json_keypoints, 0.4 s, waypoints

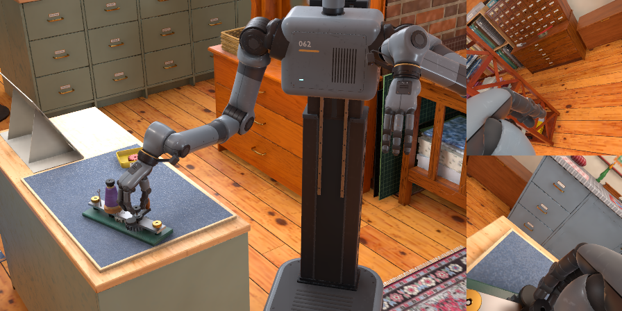R 477 -502 95, 0 0 -100, 77 -64 1, 18, tips 17 28 124, 25 63 125, 6 63 125, -14 42 56. L 556 214 430, 0 1 -100, -100 1 0, 96, tips 17 13 122, 29 -106 123, 6 -107 125, -18 -107 121. Base. Camera 1976 252 1094, -85 -26 -45, -27 96 -3
{"right": {"points": [476.3, -501.1, 214.7, 462.1, -489.4, 94.6, 491.6, -513.7, 94.8], "thumb": [17.2, 27.9, 123.8], "index": [24.9, 62.5, 125.0], "middle": [5.6, 62.7, 124.6], "ring": [-13.5, 42.3, 56.4]}, "left": {"points": [556.6, 213.2, 550.4, 498.3, 214.7, 430.6, 614.3, 213.8, 430.3], "thumb": [16.9, 12.7, 121.9], "index": [29.1, -106.0, 123.5], "middle": [5.6, -106.9, 124.6], "ring": [-18.0, -107.0, 121.0]}, "base": [0.0, 0.0, 0.000]}

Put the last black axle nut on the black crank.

{"right": {"points": [475.7, -500.5, 207.9, 467.2, -493.6, 87.8, 485.3, -508.5, 88.0], "thumb": [19.4, 45.1, 119.3], "index": [23.9, 53.0, 121.8], "middle": [5.6, 54.7, 121.5], "ring": [-13.4, 42.4, 56.4]}, "left": {"points": [556.6, 213.3, 550.4, 498.4, 214.8, 430.5, 614.4, 213.9, 430.3]}}
